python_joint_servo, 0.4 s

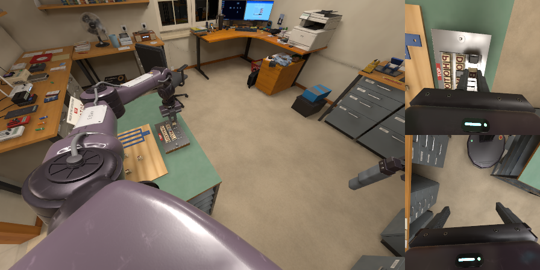R joints -17 139 44 121 -75 47 154, 388 -218 380, 0 0 -100, 0 100 0, 110. L joints 70 63 -75 56 -82 -6 -35, 500 531 81, -1 0 -100, 89 -45 0, 18. Torso joints 835. Base. Head 35 50. Camera 121 46 661, 52 37 -77, 57 -82 0
right.servo_j([-0.290, 2.418, 0.765, 2.116, -1.310, 0.823, 2.691])
right.gripper.move(0.110)
left.servo_j([1.219, 1.094, -1.310, 0.982, -1.439, -0.100, -0.611])
left.gripper.move(0.018)
torso.move(0.835)
base.move(0.000, 0.000, 0.000)
head.move(0.612, 0.873)

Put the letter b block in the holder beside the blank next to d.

right.servo_j([-0.292, 2.420, 0.764, 2.114, -1.310, 0.823, 2.690])
left.servo_j([1.229, 1.088, -1.342, 0.972, -1.414, -0.089, -0.626])
left.gripper.move(0.010)
head.move(0.610, 0.873)
